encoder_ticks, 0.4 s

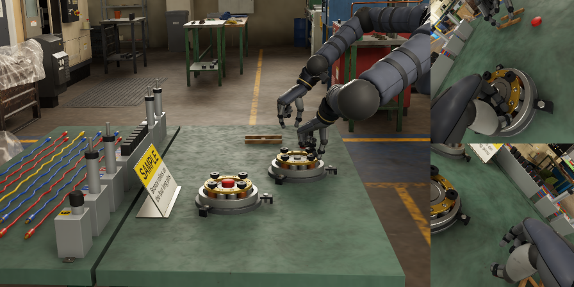R joints 90 44 -117 107 49 -36 53, 532 -131 959, 0 0 -100, 84 55 0, 19, tips 15 23 125, 15 70 126, 6 43 74, -10 40 66, -22 39 59. L joints 56 49 -90 126 28 -58 54, 409 92 923, -1 0 -100, -82 57 1, 0, tips 16 -32 124, 18 -50 121, 6 -43 70, -10 -40 63, -22 -40 57. Torso joints 798. Base. Camera 148 1788 1435, 31 -91 -27, -95 -32 -3
3073,2552,718,3268,2607,1636,2655,19,15,23,125,15,70,126,6,43,74,-10,40,66,-22,39,59,2680,2611,1027,3480,2362,1392,2667,0,16,-32,124,18,-50,121,6,-43,70,-10,-40,63,-22,-40,57,798,0,0,2048

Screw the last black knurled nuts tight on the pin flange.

3072,2544,716,3256,2617,1641,2649,18,15,23,125,15,70,126,6,43,73,-10,40,65,-21,39,58,2690,2615,1030,3465,2375,1399,2653,26,15,-24,125,12,-87,125,6,-43,74,-10,-40,65,-22,-40,59,798,0,0,2048
